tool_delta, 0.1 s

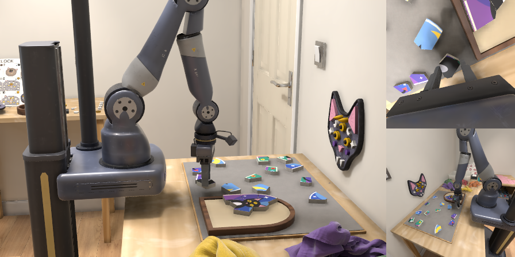R 34 550 1429, 0 100 0, -12 0 -99, 47. Base. Camera 611, 0 26 97, 100 1 0

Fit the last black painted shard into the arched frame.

R524550481500500535495 B500500500
